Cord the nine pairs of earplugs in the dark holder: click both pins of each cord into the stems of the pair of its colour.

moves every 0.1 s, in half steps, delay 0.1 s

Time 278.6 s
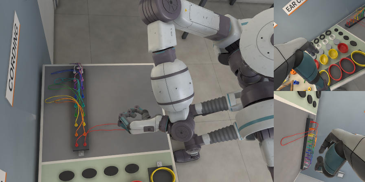C562 R532733345452542577415500448002t524542633i527574636m509554593e548649409 L592705237500600500599500511119t521514652i530370654m506370654e696727210

hold
hold
hold
hold
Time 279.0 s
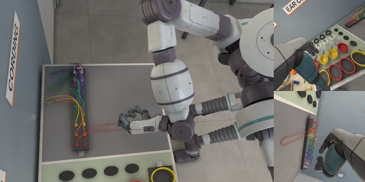C562 R532733345452542577415500448002t524542633i527574636m509554593e548649409 L593705237500600500599500511119t521514652i530370654m506370654e696727210

hold
hold
hold
hold
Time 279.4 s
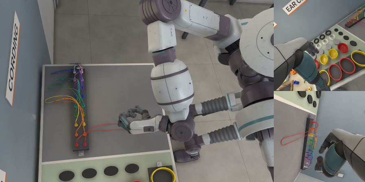C562 R532733345452542577415500448002t524542633i527574636m509554593e548649409 L593705237500600500599500511119t521514652i530370654m506370654e696727210

done
